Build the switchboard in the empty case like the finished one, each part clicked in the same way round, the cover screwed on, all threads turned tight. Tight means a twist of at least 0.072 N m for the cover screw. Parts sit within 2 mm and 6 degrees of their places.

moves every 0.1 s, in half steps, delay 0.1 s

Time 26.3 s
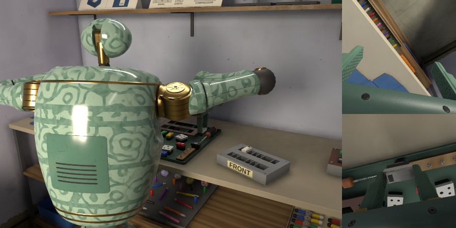C518 R540621561499600501444500417043e581557497 L373619592500600500402500480110e318572546

R619496438498524499500
R618498436498524499500
R612502434499522497500
R601510438499520497500
R584518448498516499500e487528442
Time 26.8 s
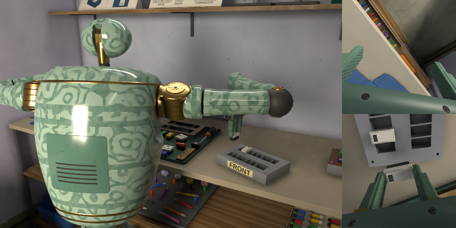C518 R571621544499600501427500431043e581567470 L373619592500600500402500480110e318572546

R554524464498510499500e492522466
R529526482e495512484
R512516491
R504504497
hold
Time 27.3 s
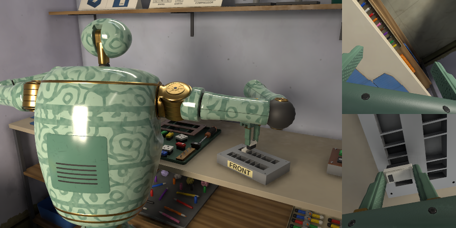C518 R582626538500600500423500436043e580570465 L373619592500600500402500480110e318572546

hold
R500504500
R501512498
R501520498
R501524498
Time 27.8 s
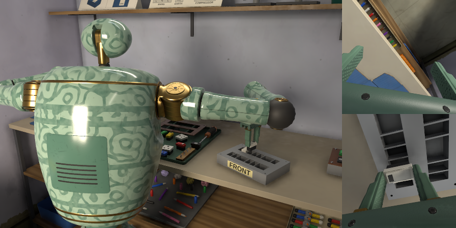C518 R582629538500600500423500436043e580570465 L373619592500600500402500480110e318572546

R498524499
R500526500
R500526500
R500528500500500500500
R500526500
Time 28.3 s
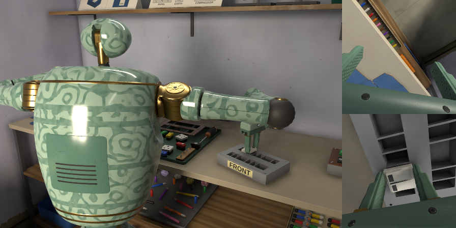C518 R582634538500600500423500436043e580570466 L373618592500600500402500480110e319572546

R501528498
R501512498
R501502498
R500500500
hold
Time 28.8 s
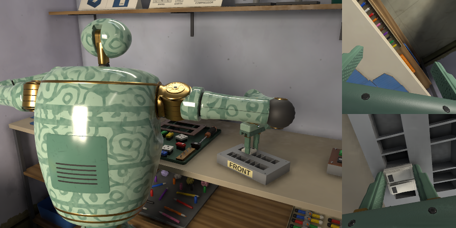C518 R582636538501600500423500436043e580570466 L373619592500600500402500480110e318572546

hold
hold
R500498500500500500510
R500500500500500500507
hold
hold
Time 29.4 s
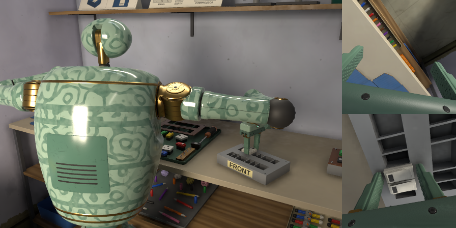C518 R582636538501600500423500436050e580570466 L373619592500600500402500480110e318572546

R500490500
R500478500
R490470506
R472468517499498502500
R448470535499494502500
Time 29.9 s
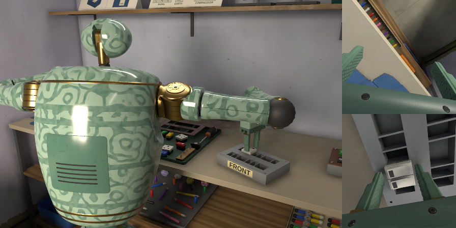C518 R580631539500600500423500436050e581569467 L373618592500600500402500480110e318572546

R424478554500492500500
R409486564500490500500
R402490569500486500500
R399492570500486500500e497462608
R398494571502486501500e487460614
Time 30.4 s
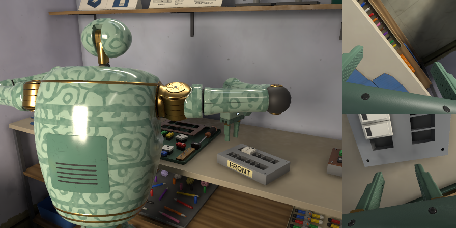C518 R558626555500600499430500429050e582561491 L373619592500600500402500480110e319572546

R401494571502484501500
R401494571502484501500
R399492570502484501500
R399492570502484501500
R400494572502486501500
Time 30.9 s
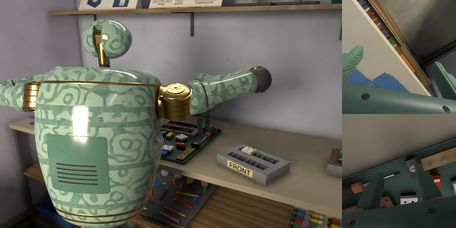C518 R530625574501600499441500419050e572553521 L373618592500600500402500480110e318572546

R400496572502486501500
R405498568502486501500
R412504563502488501500
R426512555501492503500
R443522544502494501500
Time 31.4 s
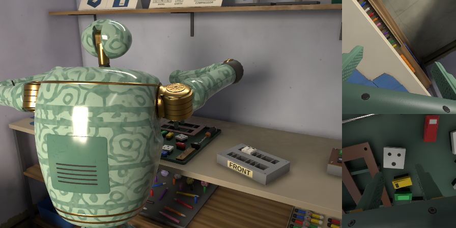C518 R504625592501600499451500413050e553553544 L373619592500600500402500480110e318572546

R461528529502494501500
R480528516
R493520508
R501510503
hold
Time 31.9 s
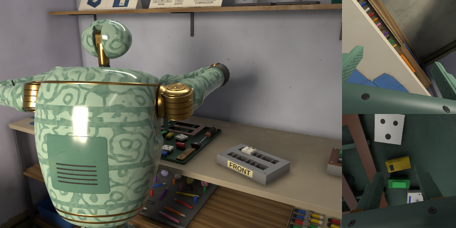C518 R496632597500600499454499411050e547557549 L373619592500600500402500480110e318572546

hold
hold
R501506498
R501514498
R501528498
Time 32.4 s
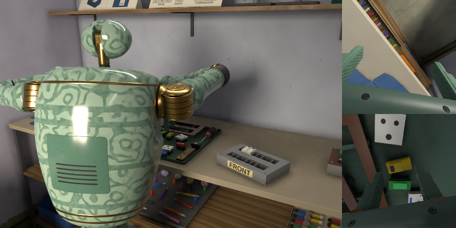C518 R497634597500600500454500411050e547558549 L373619592500600500402500480110e318572546

R500536500
R500530500
R500518500
R498508499
hold
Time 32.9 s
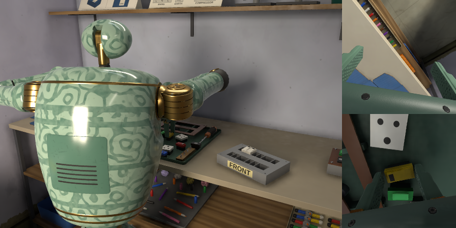C518 R497640597500600500454500411050e546562550 L373619592500600500402500480110e318572546

hold
R501500498500498500484
hold
hold
hold
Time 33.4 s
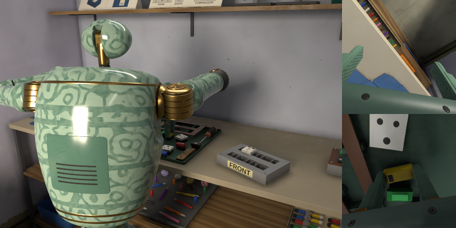C518 R497641597500600500455500411043e547563550 L373619592500600500402500480110e318572546

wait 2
R500482500
R501464498
R502448497500502500500
R508442493e506458490
R520446484500502500500
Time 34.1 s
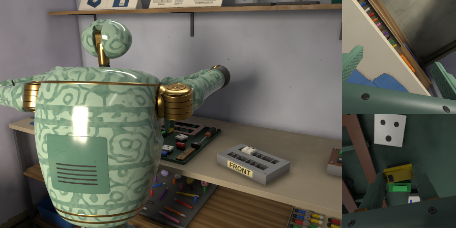C518 R497631597500600500454500411043e548556548 L373619592500600500402500480110e318572546

R537456470500504500500
R556472458500508500500
R572478449500510500500
R586484436500510500500
R596492427498512499500
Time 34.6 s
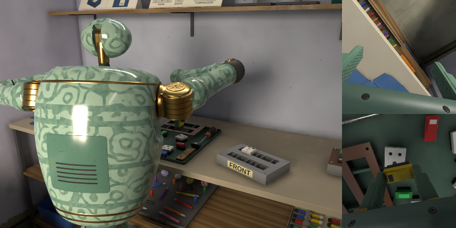C518 R514623585500600501448501415043e563551533 L373619592500600500402500480110e319572546

R599496425498514499500
R602496424498514499500
R603496422498514499500
R605496423498516499500
R602496424498516499500
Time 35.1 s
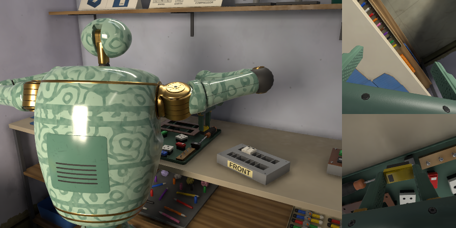C518 R542622565500600501437501422043e579556503 L373619592500600500402500480110e318572546

R605496423498514499500
R605496423498514499500
R604498425498514499500
R602500424498514499500
R598504427498512499500
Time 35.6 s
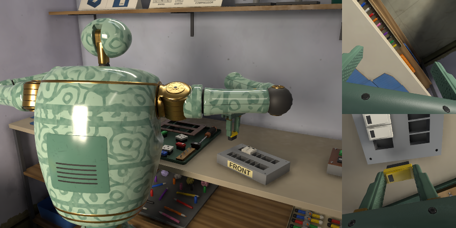C518 R569621545499600500427500431043e582566473 L373619592500600500402500480110e318572546

R586512436498510499500e483534431
R570520448498508499500e486530451
R545522468e491520472
R524524481499502497500
R511514492501502498500
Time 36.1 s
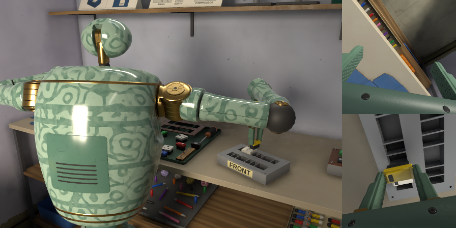C518 R585626533500600500423500436043e579572461 L373619592500600500402500480110e318572546

R504504497
hold
hold
R498506499
R498512499
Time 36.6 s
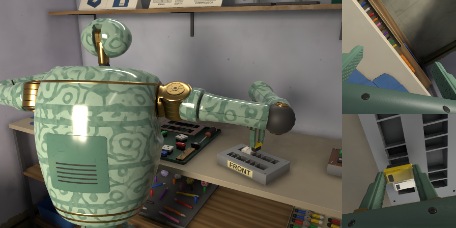C518 R586627533500600500423500436043e579573461 L373619592500600500402500480110e319572546

R501518498
R501522498
R500526500
R500526500
R500526500
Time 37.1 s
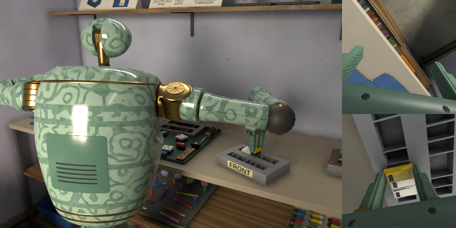C518 R586633533500600500423500436043e579573461 L373618592500600500402500480110e319572546

R500528500
R500526500
R500526500
R501512498
R501502498
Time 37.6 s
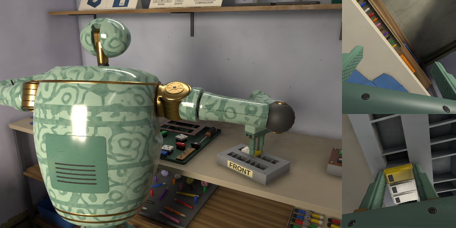C518 R586635533501600500423501436043e579572461 L373619592500600500402500480110e319572546

hold
R500500500
hold
hold
R500500500499500502510
R500500500499500502507
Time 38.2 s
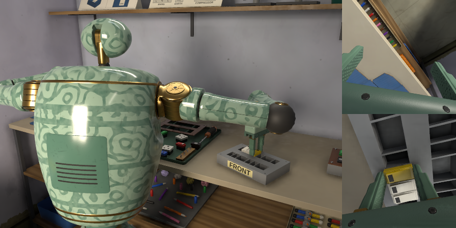C518 R586635533500600500423500436048e579572461 L373619592500600500402500480110e318572546

hold
hold
R500490500
R500476500
R488468509500502500500
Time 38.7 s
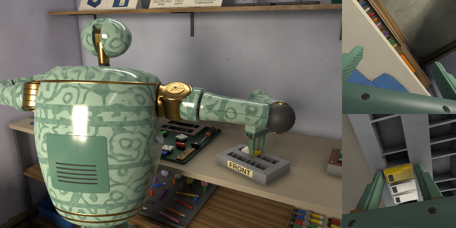C518 R586634533500600500423500436050e579572461 L373619592500600500402500480110e319572546

R468468528
R443474548500506500500
R419480567500510500500
R400486572500510500500
R390490569500512500500
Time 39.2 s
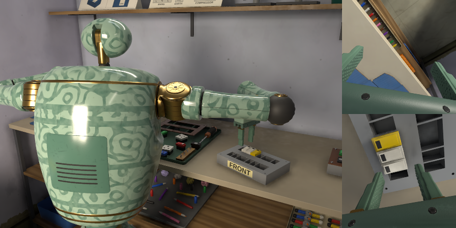C518 R571627545500600500420500441050e582565476 L373619592500600500402500480110e319572546

R384494564502514501500
R380494559502514501500e491462610
R378492551502514501500e482458609
R375492543502514501500
R372494532501514503500
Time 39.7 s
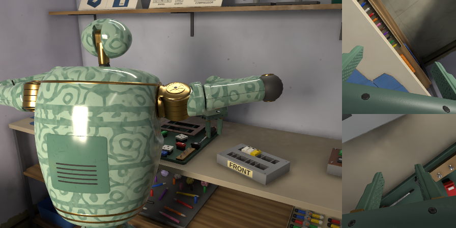C518 R539626561501600500413501451050e579555506 L373619592500600500402500480110e318572546

R369494525501516503500
R368494518500516500500
R368494511500514500500
R373498502501512503500
R379502492501510503500
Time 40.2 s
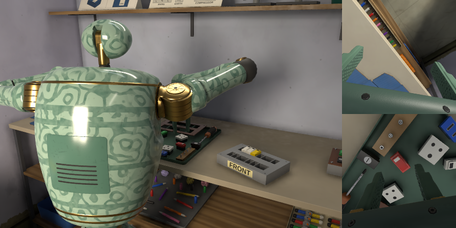C518 R503624566501600499407501464050e561547535 L373619592500600500402500480110e318572546

R397510488501508503500
R416522487502508501500
R443528491502506501500
R469530494
R488524498
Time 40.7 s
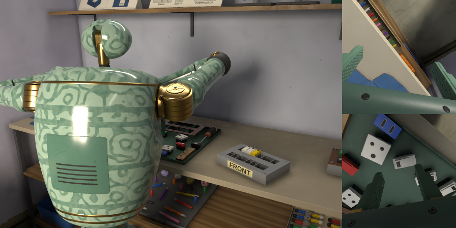C518 R481630563501600500404501471050e545547548 L373619592500600500402500480110e318572546

R496510500
hold
hold
hold
R500506500
R501516498
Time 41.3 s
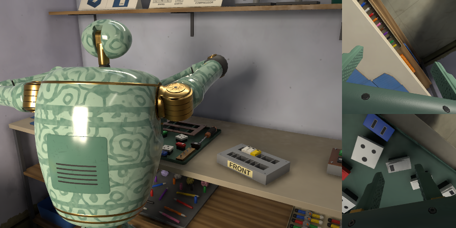C518 R479632563500600500404500470050e545549549 L373619592500600500402500480110e318572546

R501528498
R500536500
R500532500
R501522498
hold
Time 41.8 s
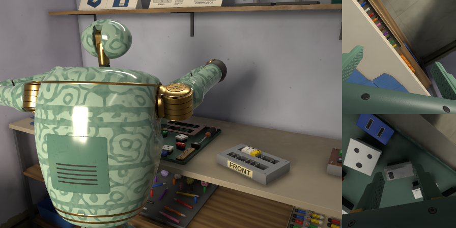C518 R480640563500600500404500471050e544554550 L373619592500600500402500480110e318572546

R499502497
hold
R500500500500500500484
hold
hold
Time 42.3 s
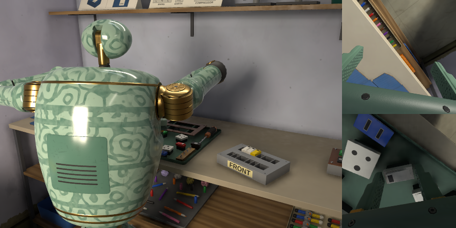C518 R480641563500600500404500471043e544554550 L373619592500600500402500480110e318572546

hold
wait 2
R499480497
R501460498
R504446500
R512440502
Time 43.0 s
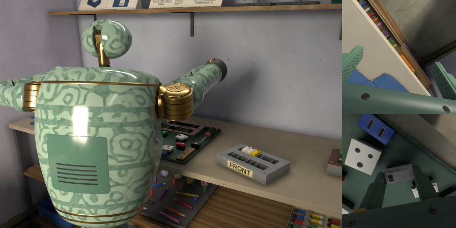C518 R480635563500600500404500470043e545549549 L373619592500600500402500480110e318572546

R531448506500498500500
R553460507500494500500
R580472508500492500500
R603480509500492500500
R619488505498490499500
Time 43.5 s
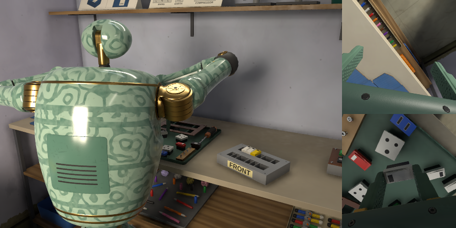C518 R494624565499600501406500466043e560546535 L373619592500600500402500480110e318572546

R629494499499488497500
R634496490501488498500
R634496481501488498500
R631496470499486497500
R631498463499486497500
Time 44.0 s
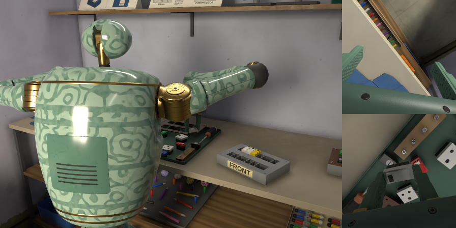C518 R530622563499600501410499456043e579554506 L373619592500600500402500480110e318572546

R627498457498486499500
R626496447498486499500e515534391
R621496439499486497500
R619496431499486497500
R611502425499488497500
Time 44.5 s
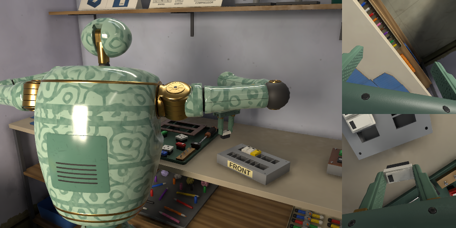C518 R563621550499600500417499444043e582564476 L373618592500600500402500480110e319571545

R606504422499490497500e482548410
R590510425499490497500
R571518434498492499500
R546524455498496499500
R524524474499498497500
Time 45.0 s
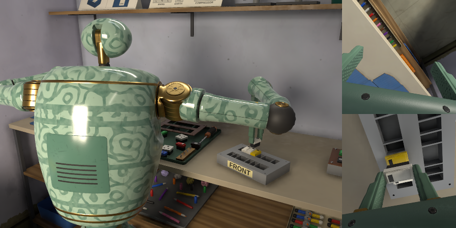C518 R587624531499600500422499437043e578574458 L373618592500600500402500480110e318572546

R510516490
hold
hold
hold
R498504499
R498512499
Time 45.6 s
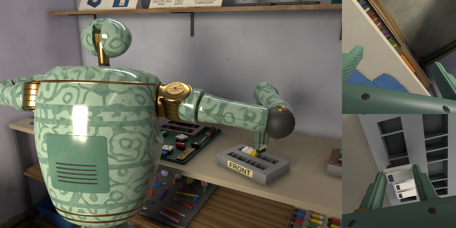C518 R589627529500600500423500436043e577574457 L373619592500600500402500480110e319572546

R500518500
R501522498
R501526498
R500526500e498510499
R500526500
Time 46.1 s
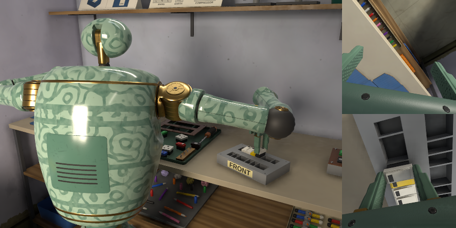C518 R589633529500600500423500436043e577575457 L373619592500600500402500480110e319572546

R500530500
R501528498
R501528498
R501512498
R501502498e501490498
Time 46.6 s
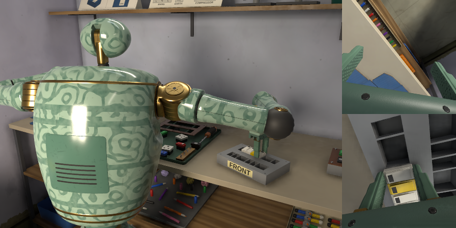C518 R589636529501600500423501436043e577576457 L373619592500600500402500480110e319572546

R501500498
hold
hold
hold
R500500500499500502510
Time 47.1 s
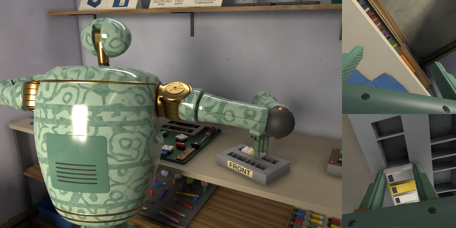C518 R589636529501600500423501436043e577574457 L373619592500600500402500480110e319571546

R500500500499500502507
hold
hold
R498490499
R498476499
